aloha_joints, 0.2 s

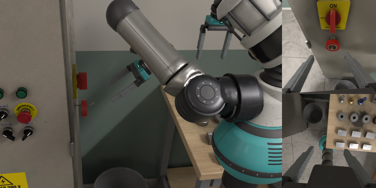R joints 117 19 -87 97 -63 98 -99, 339 12 1309, 0 0 -100, 0 -100 0, 80. L joints -52 143 32 118 87 -99 -16, 334 355 1179, -8 80 -60, 99 13 3, 80. Torso joints 414. Camera -507 445 1739, 81 -19 -56, -18 -98 7
[-0.911, 2.501, 0.555, 2.066, 1.512, -1.733, -0.274, 1.00, 2.042, 0.325, -1.515, 1.694, -1.098, 1.710, -1.724, 1.00, 0.414]

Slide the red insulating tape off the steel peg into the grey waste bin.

[-0.988, 2.503, 0.451, 2.096, 1.316, -1.681, -0.207, 1.00, 2.043, 0.324, -1.515, 1.694, -1.098, 1.710, -1.723, 1.00, 0.414]
